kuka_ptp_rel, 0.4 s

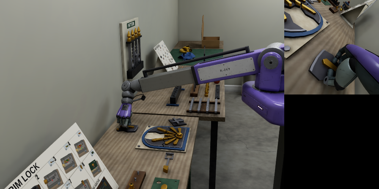R joints 36 73 296 35 -86 -114, 673 -332 4, 0 0 -100, 33 94 0, 5, tips 18 31 104, 18 66 104, 6 36 87, -8 32 78, -18 33 70. Torso joints 686. Base. Camera 733 1225 716, -9 -94 -32, -99 11 -4

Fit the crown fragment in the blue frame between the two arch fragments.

GRIP(0.4)
SET_thumb({thumb_x -0.1, thumb_y 3.7, thumb_z -0.1})
SET_index({index_x 0.5, index_y -5.7, index_z -1.4})
